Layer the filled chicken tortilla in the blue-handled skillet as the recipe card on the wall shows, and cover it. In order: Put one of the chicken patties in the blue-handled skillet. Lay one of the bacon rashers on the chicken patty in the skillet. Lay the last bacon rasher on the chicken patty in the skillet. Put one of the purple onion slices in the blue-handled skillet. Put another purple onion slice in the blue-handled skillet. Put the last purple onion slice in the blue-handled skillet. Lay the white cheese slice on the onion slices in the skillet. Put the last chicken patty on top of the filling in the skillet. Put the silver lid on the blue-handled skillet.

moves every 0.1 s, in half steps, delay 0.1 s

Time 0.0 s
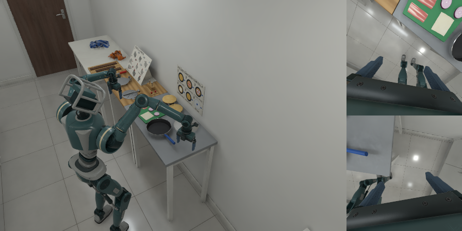C540 R523803539501600501581500441110e454726560 L383797672501600500581499441110e310763667

hold
B502498497
B506493487
B511487475
B517480463
B521474452
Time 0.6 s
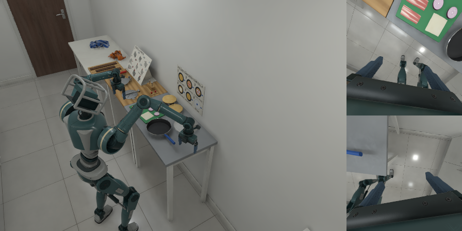C540 R529803528501600500576500435110e462726553 L398797670501600500576499435110e325763670

B525470444
B527467438
B529464434
B529464433
B529464434
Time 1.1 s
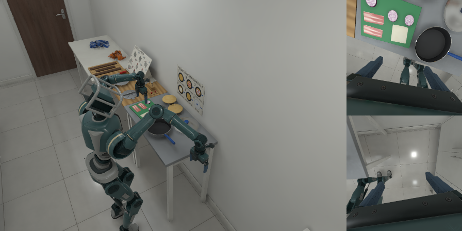C540 R543803487501600500559500419110e484726527 L449797656501600500559499419110e378763674

B527466438
B524470444
B521474452
B517480462
B512486473
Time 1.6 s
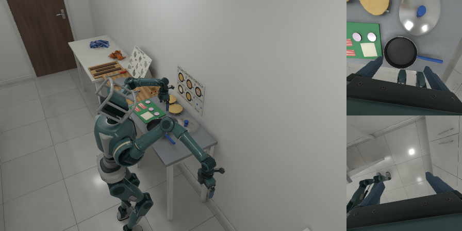C540 R548803451501600501542500409110e497726502 L489797635500600500542500409110e423763666

B506493485
hold
hold
hold
hold
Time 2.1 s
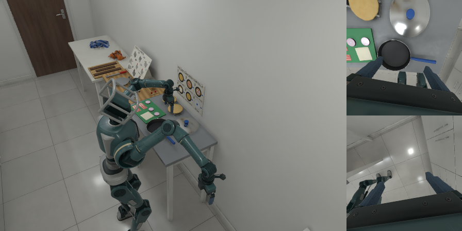C540 R547803446501600500540500408110e498726499 L493797632501600500539499408110e428763665

hold
hold
hold
hold
R500510500e500510500 L500510500e500510500
R500526500e500526500 L500526500e500526500
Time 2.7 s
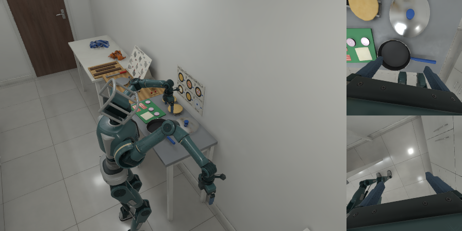C540 R547804446501600500539500408110e499727499 L493798632501600500539499408110e428764665

R500542500e500540500 L500542500e500540500
R500548500e502544499 L500548500e500546500
R500544500e500542500 L500544500e500542500
R500532500e498538501 L500532500e500536500
R500516500e498522501 L500516500
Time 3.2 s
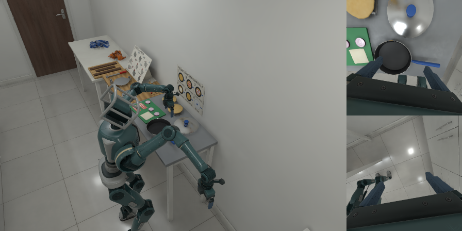C540 R547815446501600500539500408110e499738499 L493809632501600500539499408110e428775665

hold
hold
hold
hold
L498504505497492499500
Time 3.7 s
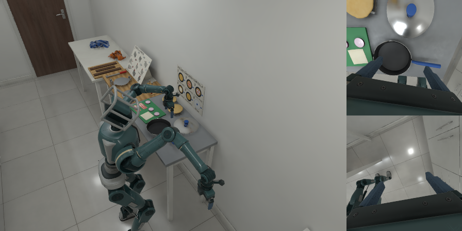C540 R547816446501600500539500408110e498739499 L493809632501600500539499408110e428775665

L498506510494482497492
R500500500 L497504511491474496500
L498504508490468494491
L498502505492466493500
L499502503492464493495
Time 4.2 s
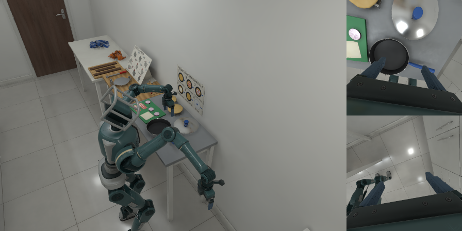C540 R547816446501600500539500408110e499739499 L493810634505600493558492419097e425777667

L499500503491464491500
L500500504491464491496
L502500504493464490500
L503500505493464490495
L502502508494466489500
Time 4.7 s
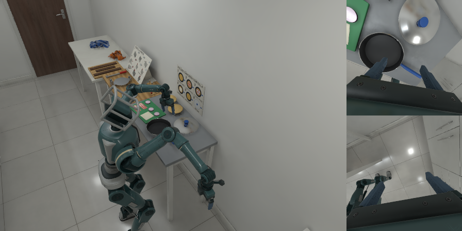C540 R547816446501600500539500408110e499739499 L493810635518598489582479447083e417779670

L501504511494466489496
L501508515495464487500
L501510520495464487496
L502512524494466485500
L502514529496466484495
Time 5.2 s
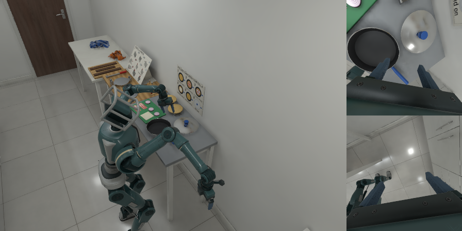C540 R547816446501600500539500408110e499739499 L494813640533594492592467478075e409782672

L501520536498466483500
L499524541500468482500
L499526548500468482500
L499530553501468481500
L498534560503468480500
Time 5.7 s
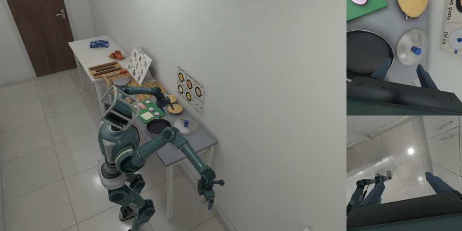C540 R547816446501600500539500408110e499739499 L494819652549587504587451507070e397787673

L497538567503468480500
L497542574505470479500
L495546580508470480500
L493548585509470479500
L494550590509472479500
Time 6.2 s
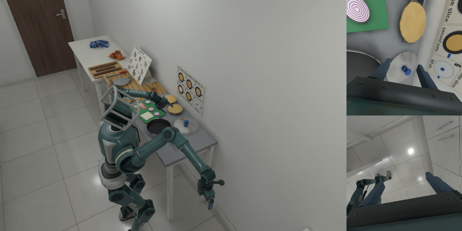C540 R547816446501600500539500408110e499739499 L493831672561576524571435527070e386791673

L492552591509474479500
L493550585510478481500
L494538565509484486500
L495524541506488490500e498500501
L498512522
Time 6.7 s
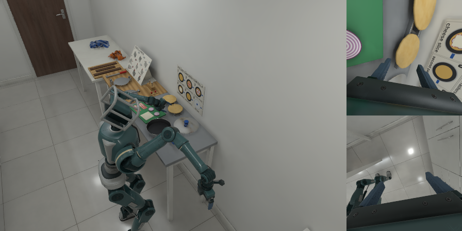C540 R547816446501600500539500408110e499739499 L492842692565564540554423534070e382793672

hold
hold
hold
L507508505
L515520510
L521528514
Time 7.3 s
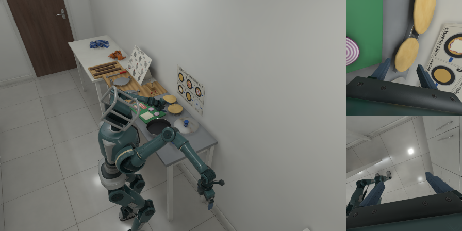C540 R547816446501600500539500408110e498739499 L493844693565563541553423534070e384794673

L524532515
L523524513
L521514514
L520508512
L516504509500500500487
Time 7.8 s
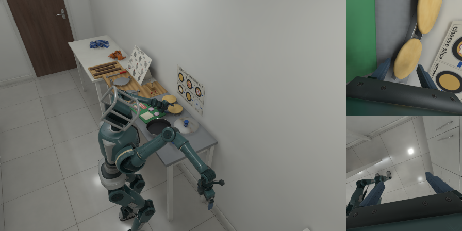C540 R547816446501600500539500408110e498739499 L499850697565563541553423534070e390796673

L508502507
L501496502500500500478
L496482497
L497476499502500499483
L501476502
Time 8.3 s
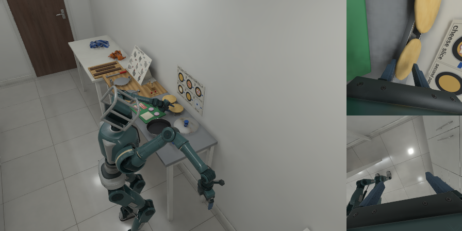C540 R547816446501600500539500408110e498739499 L500848698565564541554423534039e390796673

L504474503500500500483
L506474503
L506476503500500500487
L509476504
L507478505
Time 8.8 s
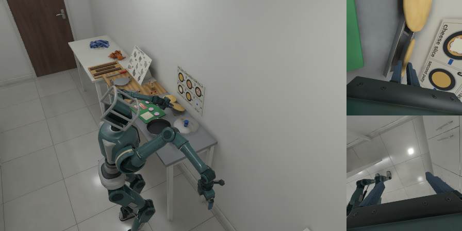C540 R547816446501600500539500408110e498739499 L501841699565563541553423534011e391794673

L504486503
hold
hold
L500498500500500500496
hold
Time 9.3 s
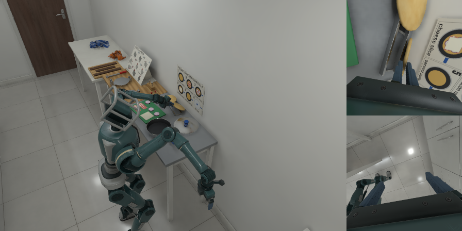C540 R547816446501600500539500408110e498739499 L502839699565563541554423534010e391794673

hold
L500500500500500500504
L500498500
L497486499
L494472497
L490456494
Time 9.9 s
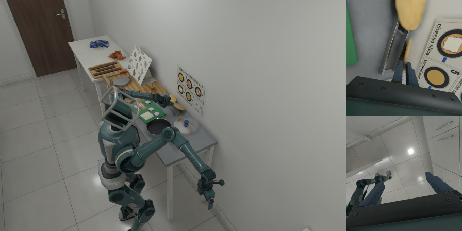C540 R547816446501600500539500408110e498739499 L502837699565564541554423534010e391793673

L489446492
L492452493
L493466495
L496484497
hold
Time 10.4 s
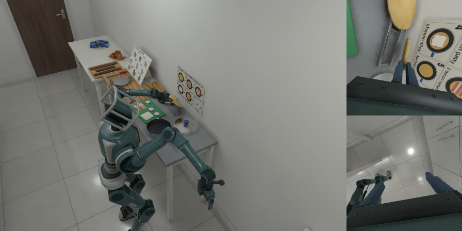C540 R547816446501600500539500408110e498739499 L499826697565564541554423534010e388791673

hold
L493496483501508497500
L485494467501518497500
L475492452499528498500
L471492441499534498500
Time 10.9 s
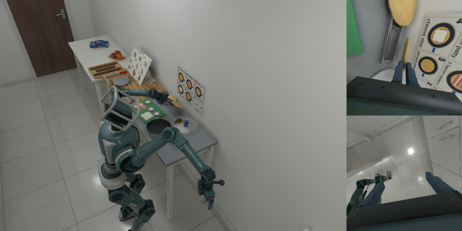C540 R547816446501600500539500408110e498739499 L496825691570563533557422527010e382790672

L467492434499536498500
L466494432500538500500
L464496433502540499500
L464498433501538497500
L465500435499538498500
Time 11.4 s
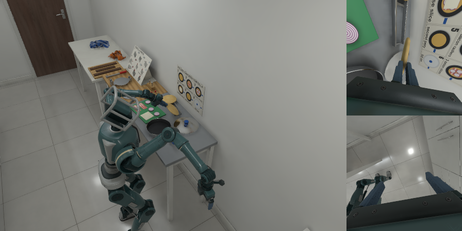C540 R547816446501600500539500408110e498739499 L487824675578562509562422507009e370789670

L464500433499538498500
L464500433499538498500
L463500431499538498500
L461500432499538498500
L460502433499538498500
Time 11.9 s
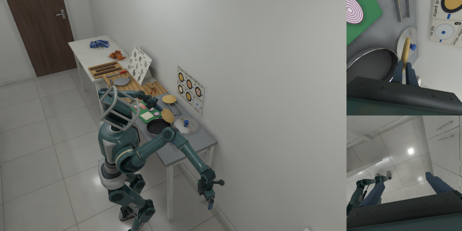C540 R547816446501600500539500408110e498739499 L477824657577561481560421486009e360788666

Re500498500 L462502434500540500500e481508490
L464504437500538500500
L471518450499528498500
L479538466499518498500
L489544483500510500500
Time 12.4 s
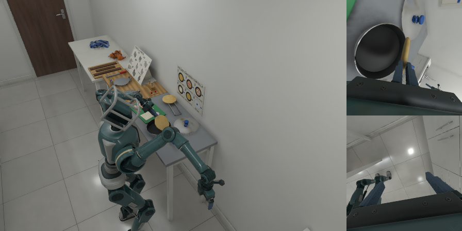C540 R547816446501600500539500408110e499739499 L467828640567561458551420467009e355789663

L495540496
L500522500
hold
hold
L501508502
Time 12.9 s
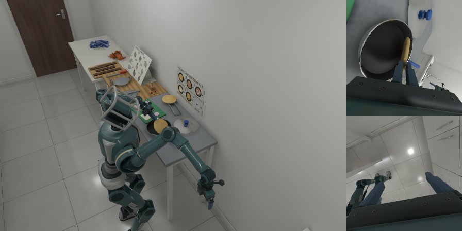C540 R547816446501600500539500408110e499739499 L467834640566561457551421467009e356789663

L502518504499500498515
L499514503
hold
L500502500
hold
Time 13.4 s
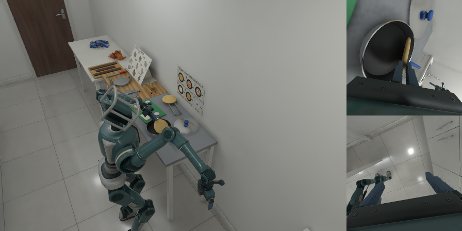C540 R547816446501600500539500408110e499739499 L467836640567560457550420467012e356789663

hold
hold
hold
L498502501502500504509
L495518503507500512500
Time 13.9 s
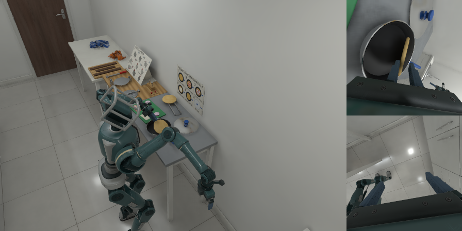C540 R547816446501600500539500408110e499739499 L467837640566561457551421466033e357789663

L491532505514500522510
L489540506517500527500
L492540506518500529511
L496544505518500529500
L499542503520500528511
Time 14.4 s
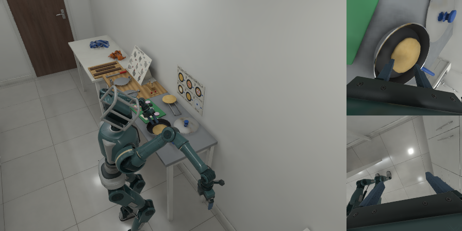C540 R547816446501600500539500408110e498739499 L465847642549581468568441456053e364789667

L500530500521500530500
L500518500521500530512
L502512499521500532500
L504510498520500533500
L501506502518500529500
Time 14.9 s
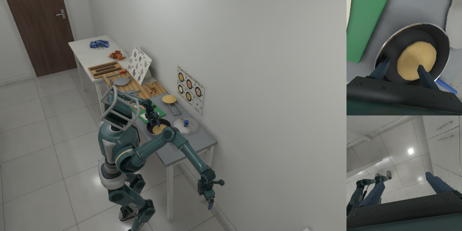C540 R547816446501600500539500408110e498739499 L465853641523596485580472447074e381791672

L496504502518500525500
L496504502510500515500
hold
hold
hold
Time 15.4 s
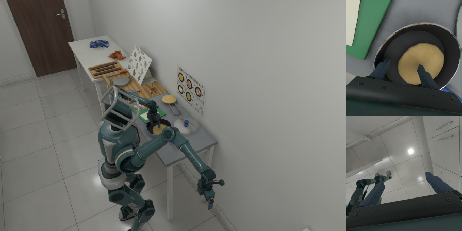C540 R547816446501600500539500408110e499739499 L465854642511599492583486446074e389792673

hold
L504496495503500505491
L510492493507500512478e540492503
L523492483509500513500
L532496479508500511484
L532502476506500508500
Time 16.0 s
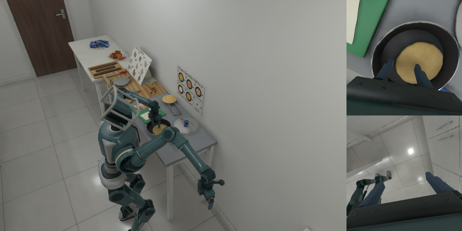C540 R547816446501600500539500408110e499739499 L468852639504600497584495445048e400791673

L530508479504500507500
L518514486502500504500
L506518494
hold
hold
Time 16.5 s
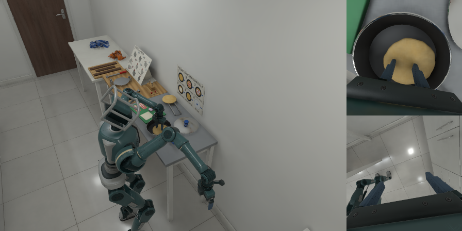C540 R547816446501600500539500408110e499739499 L473855635500600500584500445044e408792672

hold
L496504505
L490504507
L485502510
L484502508
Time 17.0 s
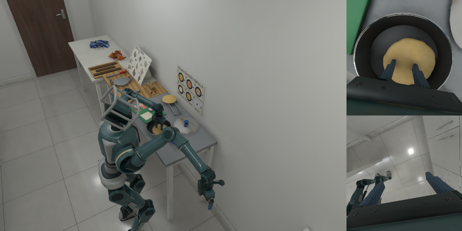C540 R547816446501600500539500408110e499739499 L472855636501600500584499445044e407792673

L487502509
L489502508
L491502505
hold
hold
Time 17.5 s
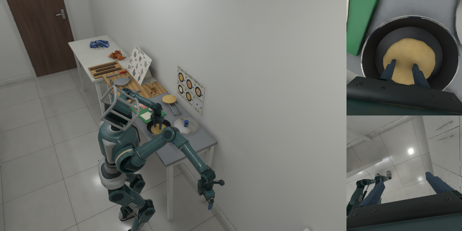C540 R547816446501600500539500408110e499739499 L470855638500600500584499445044e403792673

hold
L498484501
L499462503
L498438508
L492430515500498500500
L481448533500484500500
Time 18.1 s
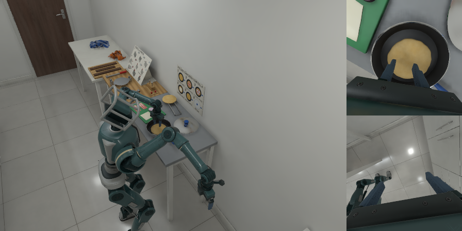C540 R547816446501600500539500408110e499739499 L469845639500600500584500446044e402790673

L473472551500470500500
L465490566500464500500
L462500573501464502500
L460502574501464502500
L460502574500464500504
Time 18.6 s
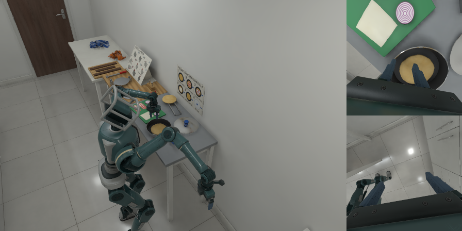C540 R547816446501600500539500408110e499739499 L461840655500600500596500471044e389788673

L460502574500464500500
L461502575500464500500
L461502575500464500500
L460504574503464501500
L460506574503464501500
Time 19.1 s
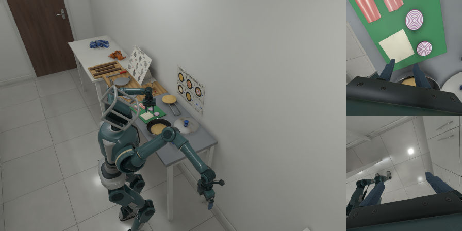C540 R547816446501600500539500408110e499739499 L449841678500600500600500509048e374789671

L460506574500464500507
L460508574500464500500
L460510574501464502500
L460510574501464502500
L460510574502464499500
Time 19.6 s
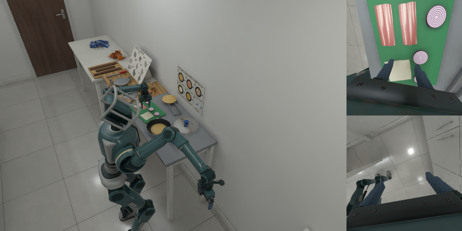C540 R547816446501600500539500408110e499739499 L438843698500600499591501542055e369789669

L462512573502464499500
L463512567500466500500
L472508554501474502500
L481506537503482501500
L490504519
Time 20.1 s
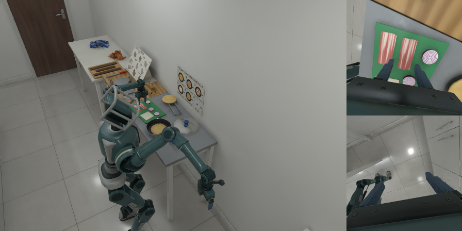C540 R547816446501600500539500408110e499739499 L430845713500600499577501564055e369789669

L496500505500498500500
hold
L500500500
L500504500
L501514502
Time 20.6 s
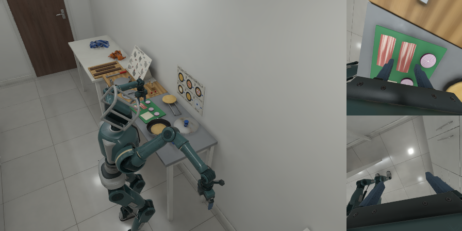C540 R547816446501600500539500408110e499739499 L429846715500600500575500566055e369789669

L503526501
L503536501
L503538501
L503532501
L500524500
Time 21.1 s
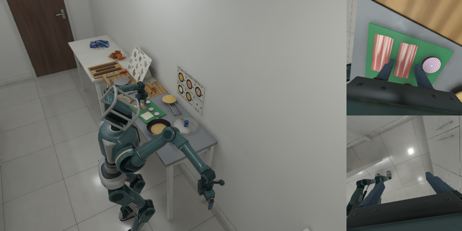C540 R547816446501600500539500408110e499739499 L430854715500600499575501566055e371790670

L500514500
hold
hold
L500502500500500500460
L500500500500500500460
L500500500500500500460
